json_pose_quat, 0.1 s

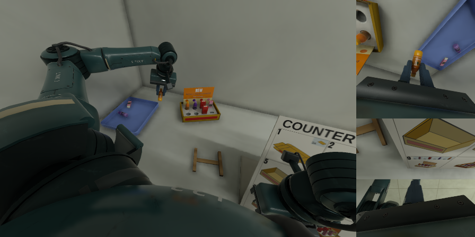R 269 -68 91, -1 0 -100, 54 -84 0, 0. L 426 475 138, 4 35 -93, -73 65 21, 21. Base. Head 42 44. Camera 90 55 461, 54 48 -69, 67 -74 0
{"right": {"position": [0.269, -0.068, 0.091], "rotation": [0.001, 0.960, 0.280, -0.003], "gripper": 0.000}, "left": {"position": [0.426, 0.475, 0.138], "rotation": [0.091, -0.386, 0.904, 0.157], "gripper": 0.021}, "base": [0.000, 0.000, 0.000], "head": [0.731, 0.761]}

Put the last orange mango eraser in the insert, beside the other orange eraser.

{"left": {"position": [0.452, 0.412, 0.138], "rotation": [0.217, -0.398, 0.871, 0.188], "gripper": 0.010}, "head": [0.729, 0.762]}
